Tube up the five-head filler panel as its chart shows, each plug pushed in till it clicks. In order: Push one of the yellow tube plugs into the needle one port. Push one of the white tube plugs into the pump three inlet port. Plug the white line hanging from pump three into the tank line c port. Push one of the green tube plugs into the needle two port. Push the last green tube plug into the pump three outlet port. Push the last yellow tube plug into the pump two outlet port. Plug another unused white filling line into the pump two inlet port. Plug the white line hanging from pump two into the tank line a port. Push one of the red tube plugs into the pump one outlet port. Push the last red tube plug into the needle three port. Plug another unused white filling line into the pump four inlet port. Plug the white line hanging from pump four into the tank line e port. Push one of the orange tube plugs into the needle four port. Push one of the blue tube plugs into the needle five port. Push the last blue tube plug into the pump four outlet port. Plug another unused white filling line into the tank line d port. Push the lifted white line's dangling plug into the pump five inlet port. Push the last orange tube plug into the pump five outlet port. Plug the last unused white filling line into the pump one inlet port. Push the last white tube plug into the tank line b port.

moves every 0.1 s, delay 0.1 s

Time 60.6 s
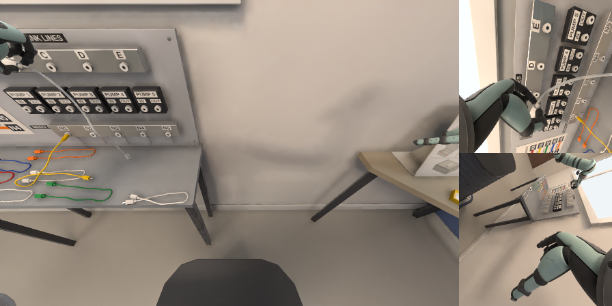C550 R610558303512589545403500525060t513489603i513589604m505536563e635557220 L388527335443581510490505401004t516473590i515451592m505462552e376539270 E500543

L523444497499503500500t501490495i502510494e517446505
L535455501499503500500t501489495i502511494e522454509
L547466504499503500500t502487494i503512492e526457511
L550490506499502500500i503513492e522471510
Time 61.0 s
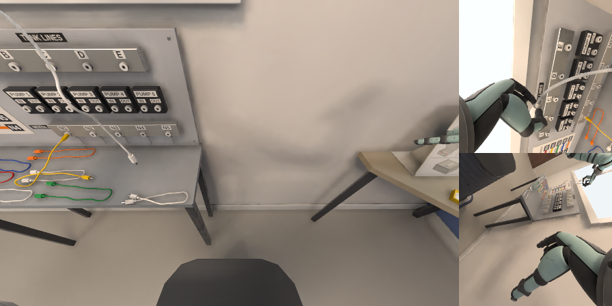C550 R610557303512588545403500525060t513489603i513589604m505536563e635557221 L400506335443582509486502401004t515473590i515451592m505462552e385517273 E500543

L547512506499502500500t502487494e515489511
L531536504t501487494
L512553501500502499500
L501559499
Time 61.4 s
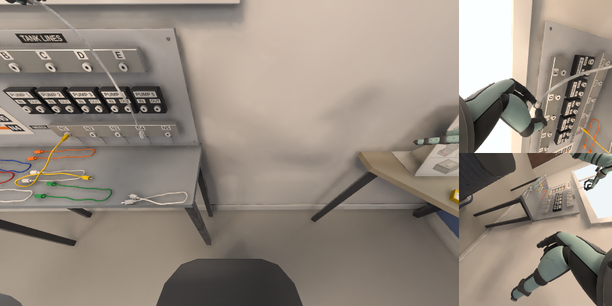C550 R609558303512589545403500525060t513489603i513589604m505536563e634557220 L417515338443581509484500401004t515473590i515452592m505462552e385519275 E500543

L498559497
L499559496e485528494
L500559496e487529495
L500559496e488530495
